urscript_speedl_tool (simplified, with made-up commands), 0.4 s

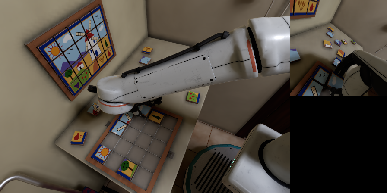R -49 543 357, -1 100 0, 48 0 88, 50, tips 21 32 176, 33 103 178, 9 103 177, -15 61 79, -31 60 72. Base. Camera 1437, -6 79 60, 100 8 0

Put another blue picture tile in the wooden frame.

speedl(in_tool([0.001, -0.004, 0.040, -0.19, 0.05, -0.02]), a=5)
rq_move(187)
set_thumb([-0.002, -0.033, 0.008])
set_index([0.002, 0.020, 0.003])
set_middle([0.000, 0.017, 0.005])
set_ring([0.000, 0.000, 0.000])
set_little([0.000, 0.000, 0.000])
set_base([0.000, 0.000, 0.000])
